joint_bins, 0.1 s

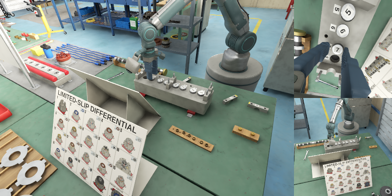R joints 37 31 93 0 56 52, 491 -349 110, 0 0 -100, 100 1 0, 38. Torso joints 83. Base. Camera 1151 114 633, -61 -46 -64, -56 83 -7

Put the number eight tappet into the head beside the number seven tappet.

128 126 122 126 135 123 109 128 128 128 128
